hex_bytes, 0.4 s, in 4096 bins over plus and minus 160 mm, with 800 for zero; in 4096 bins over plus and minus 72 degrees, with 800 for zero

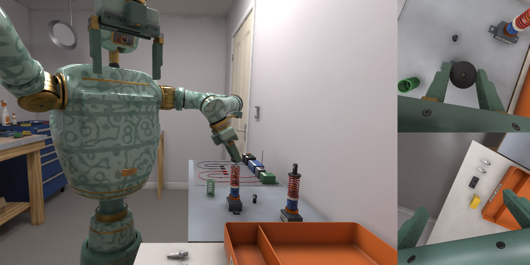R -139 -62 448, 0 100 0, 76 0 65, 110. L 139 190 777, 47 88 9, 21 -1 -98, 37. Base. Camera 1242, 0 13 99, 100 -3 0

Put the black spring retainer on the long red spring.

8008008008008008000007D3809868800800800C13800800800
